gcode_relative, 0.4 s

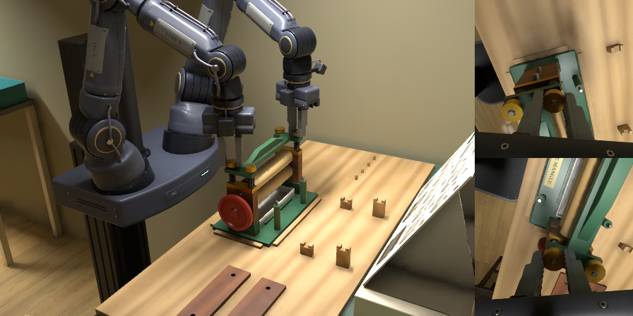R 402 -125 203, 0 0 -100, 91 41 0, 23. L 452 105 203, 0 0 -100, 94 -35 0, 23. Base. Camera 995 -989 691, -50 76 -42, 84 54 -5

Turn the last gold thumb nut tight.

T1 G91 G1 X0.1 Y0.0 Z-1.0 A0.2 B0.0 C-47.9 S12.1
T2 G91 G1 X0.7 Y-0.6 Z-0.1 A0.0 B-0.5 C-48.1 S12.1
